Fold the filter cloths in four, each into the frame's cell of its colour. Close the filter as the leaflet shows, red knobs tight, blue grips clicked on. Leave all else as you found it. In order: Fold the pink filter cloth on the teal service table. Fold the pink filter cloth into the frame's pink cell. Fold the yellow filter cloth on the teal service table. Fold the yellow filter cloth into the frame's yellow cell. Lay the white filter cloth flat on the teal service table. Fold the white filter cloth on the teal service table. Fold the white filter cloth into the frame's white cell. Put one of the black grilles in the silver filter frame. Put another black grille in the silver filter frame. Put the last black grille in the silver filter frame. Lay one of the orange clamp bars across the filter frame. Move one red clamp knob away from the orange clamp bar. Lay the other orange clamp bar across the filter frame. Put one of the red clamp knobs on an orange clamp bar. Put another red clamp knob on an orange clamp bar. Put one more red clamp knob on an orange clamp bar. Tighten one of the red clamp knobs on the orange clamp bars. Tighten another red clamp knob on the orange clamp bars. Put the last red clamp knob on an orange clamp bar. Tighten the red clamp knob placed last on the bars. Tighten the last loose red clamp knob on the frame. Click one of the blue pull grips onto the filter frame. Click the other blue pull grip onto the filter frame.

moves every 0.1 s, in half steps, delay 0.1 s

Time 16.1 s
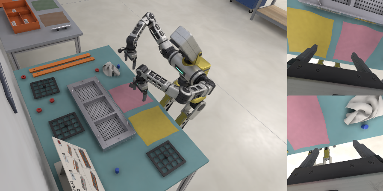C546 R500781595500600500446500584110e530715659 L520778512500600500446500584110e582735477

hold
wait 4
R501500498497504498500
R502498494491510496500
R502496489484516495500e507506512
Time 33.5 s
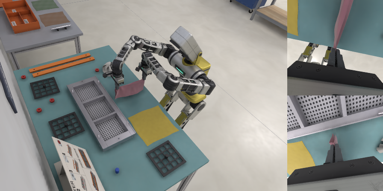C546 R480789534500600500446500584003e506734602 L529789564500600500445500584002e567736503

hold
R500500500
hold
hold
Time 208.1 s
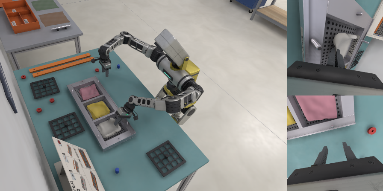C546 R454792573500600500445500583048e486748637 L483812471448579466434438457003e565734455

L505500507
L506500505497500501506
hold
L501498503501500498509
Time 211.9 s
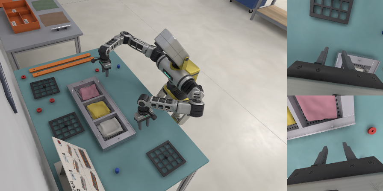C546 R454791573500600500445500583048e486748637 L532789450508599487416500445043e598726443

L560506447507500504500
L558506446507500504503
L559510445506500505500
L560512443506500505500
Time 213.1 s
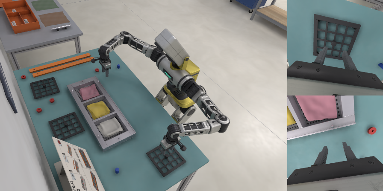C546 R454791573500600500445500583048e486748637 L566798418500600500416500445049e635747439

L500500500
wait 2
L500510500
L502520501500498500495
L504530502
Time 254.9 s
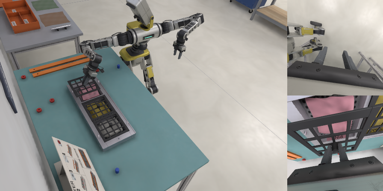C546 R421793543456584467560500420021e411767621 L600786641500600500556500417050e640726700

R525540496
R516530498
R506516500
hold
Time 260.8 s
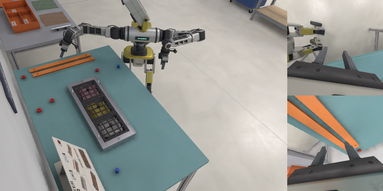C546 R361789618457590498505500400060e394767686 L566786602500600500506500400050e631726633

B504500500
hold
hold
hold
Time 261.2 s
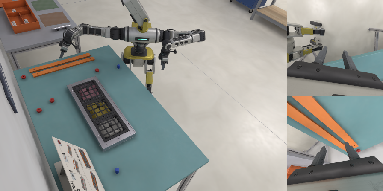C546 R361789617457590498505500400060e394767685 L566786601500600500506500400050e631726632

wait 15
E501500
E516500
E545501
E579502
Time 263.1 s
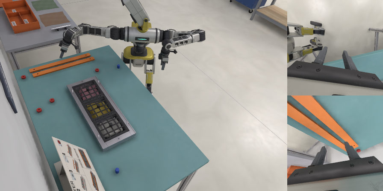C546 R361789618457590498505500400060e394767685 L566786601500600500506500400050e631726632

E605503
E614503
E604503
E575502
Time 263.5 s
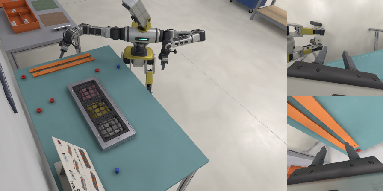C546 R361789618457590498505500400060e394767685 L566786601500600500506500400050e631726632

hold
hold
hold
hold
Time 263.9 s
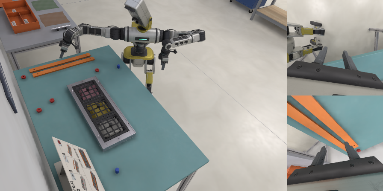C546 R361789618457590498505500400060e394767685 L566786601500600500506500400050e631726632

hold
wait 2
R502504499501494494500
R504510499504486489497e500486503
R504514499506478482500e500480510
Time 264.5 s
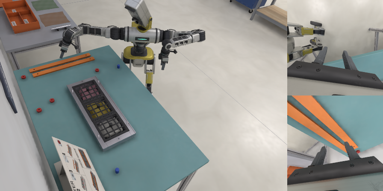C546 R361790617461592497510501400057e394766685 L566786601500600500506500400050e631726632

R506516498506474479500e499480506
R509516498507472477500
R509516498507472477500
R507516499508472478500
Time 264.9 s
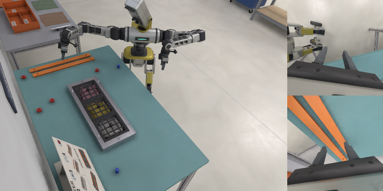C546 R363793617478597496530503405057e394763685 L566786601500600500506500400050e631726632

R507516499506472479496
R507516499506472479500
R507514499508474478495
R504512499506480482500
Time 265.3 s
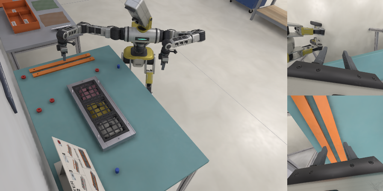C546 R364797617495600499549501413052e393762682 L566786601500600500506500400050e631726632

R503508500504486489500
hold
hold
R500500500
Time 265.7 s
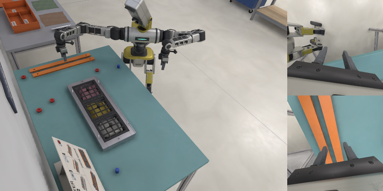C546 R365798617500600500555500416052e393762681 L566786601500600500506500400050e631726632

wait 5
R498500501
hold
hold
hold
R500510500
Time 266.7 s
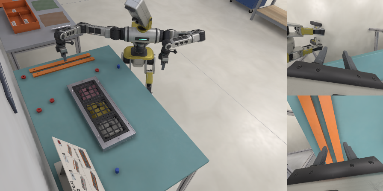C546 R365798617500600500555500416052e393762681 L566786601500600500506500400050e631726632

R500520500
R500530500
R499536498
R497538500
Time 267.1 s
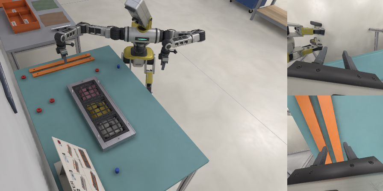C546 R365804617500600500555500416052e393762682 L566786601500600500506500400050e631726632

R497538500
R499538498
R500536500
R500536500e501510502
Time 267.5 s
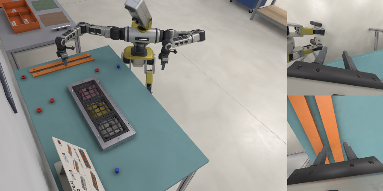C546 R364812617500600500555500416052e393762683 L566786601500600500506500400050e631726632

R500536500
R500528500
R500520500
hold
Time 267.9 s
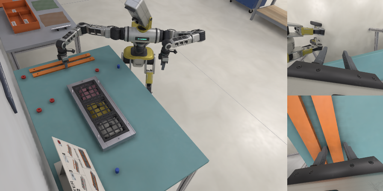C546 R364818617500600500555500416052e393763683 L566786601500600500506500400050e631726632

R500502500
hold
hold
R500500500500500500492
hold
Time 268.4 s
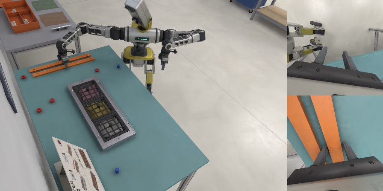C546 R364818617500600500555500416045e393763683 L566786601500600500506500400050e631726632

hold
hold
R500500500500500500476
hold
hold
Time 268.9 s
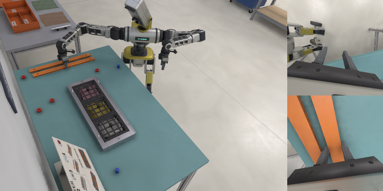C546 R364818617500600500555500416040e393763683 L566786601500600500506500400050e631726632

hold
R500492500
R500484500
R500474500
R500470500
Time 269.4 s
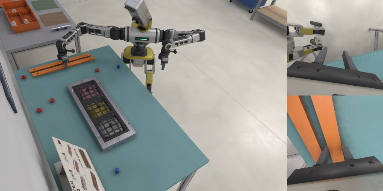C546 R364816617500600500555500416040e393763683 L566786601500600500506500400050e631726632

R502466499
R500468500
R500476500
R500484500
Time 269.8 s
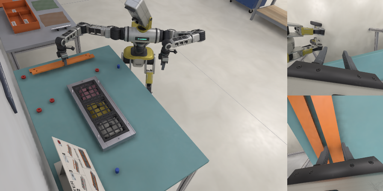C546 R364810617500600500555500416040e393762683 L566786601500600500506500400050e631726632

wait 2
R500498500
hold
R500496500
R503486497
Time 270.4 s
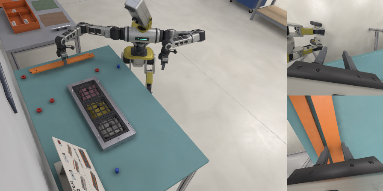C546 R364809617500600500555500416040e393762683 L566786601500600500506500400050e631726632

R506476498
R509466495
R511460494
R511456494
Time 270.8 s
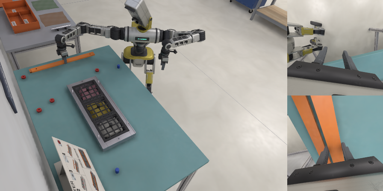C546 R366802616500600500555500416040e393762682 L566786601500600500506500400050e631726632

R511456494
R507466497
R506478498
hold
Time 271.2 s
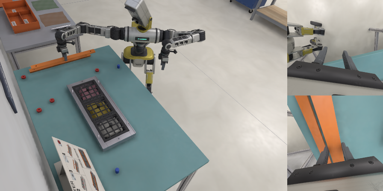C546 R368796615500600500555500416040e392761680 L566786601500600500506500400050e631726632

R502494499
hold
R500498500
B500500501
B500500511
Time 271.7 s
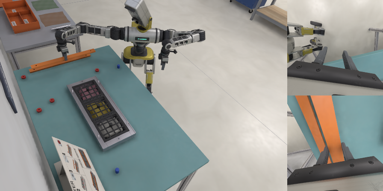C546 R368795615500600500555500416040e392761680 L566786601500600500506500400050e631726632

B500500529
R503496498 B500500544
L503500500 B500500549
R502498499 B500500542
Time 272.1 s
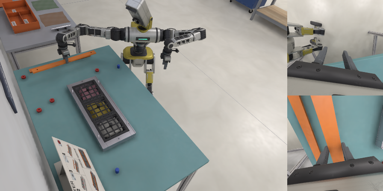C546 R375795601500600500562500422040e393761665 L573786606500600500515500401050e636726645

B500500525
R498498501
R497498502 L497500499
hold
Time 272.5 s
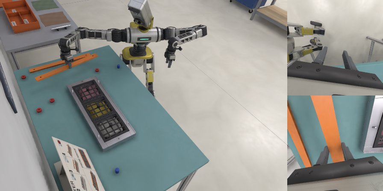C546 R380795592500600500567500426040e394761659 L578786609500600500522500402050e637726650

hold
hold
R511498496500506500500
R523496491500514500500
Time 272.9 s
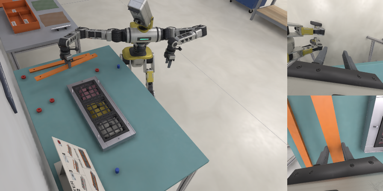C546 R380795592500600500567500425040e394761660 L577786609500600500521500402050e637726649

R533496485500520500500
R541496483500522500500
R544496479500524500500
R543496478500526500500
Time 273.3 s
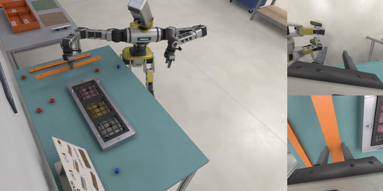C546 R388795589499600500554500416040e394760657 L577786609500600500521500402050e637726649

R544496477500524500500
R544496477499524498500
R546496476499524498500
R545496474500526500500
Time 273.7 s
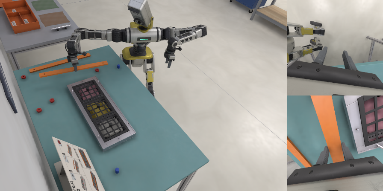C546 R397794583500600500536500407040e394759652 L577786609500600500521500402050e637726649

R547496473500526500500
R546496471500524500500
R546496471500524500500
R545496469500524500500
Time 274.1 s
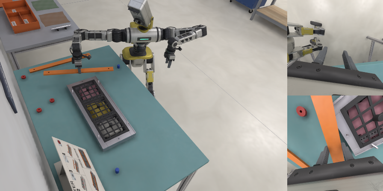C546 R407794577500600500517500401040e395758645 L577786609500600500521500402050e637726649

R546496468500524500500
R548496467499524498500
R547496466499524498500
R544498465500526500500
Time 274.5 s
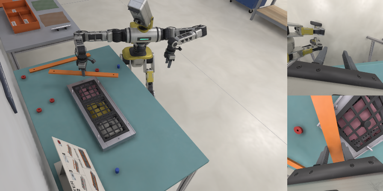C546 R417794570500600500498500400040e397756636 L577786609500600500521500402050e637726649

R546498464500526500500
R550498462500524500500
R550498459500524500500
R551498456498524501500e525490451
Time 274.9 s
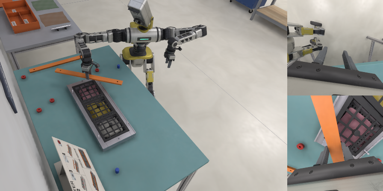C546 R428794562500600500478500402040e401755625 L577786609500600500521500402050e637726649

R553498455498524501500e528486449
R555496454499526498500e531486450
R554496453499526498500
R554498450500524500500
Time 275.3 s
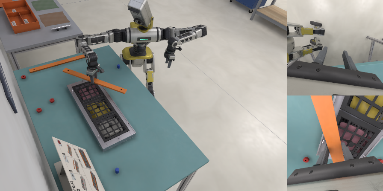C546 R439794552500600500459500409040e408752614 L577786609500600500521500402050e637726649

R554498450500524500500
R556498449500524500500
R554498450498524501500
R554498450498524501500
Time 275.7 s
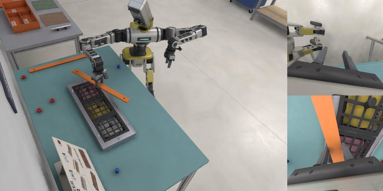C546 R451794541500600500442500418040e419751602 L577786609500600500521500402050e637726649

R552498449499526498500
R550498450499526498500
R548498451500524500500
R548500451498524501500
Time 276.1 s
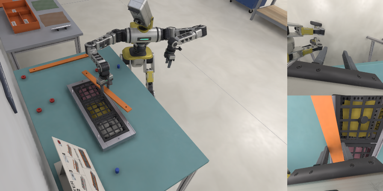C546 R462794530500600500427500431040e432750593 L577786609500600500521500402050e637726649

R546508452498522501500
R540516458500518500500
R530520469500510500500
R518520480497504499500
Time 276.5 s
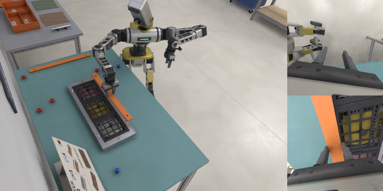C546 R471797521500600501417500444040e446751587 L577786609500600500521500402050e637726649

R508512491497502499500
hold
hold
hold
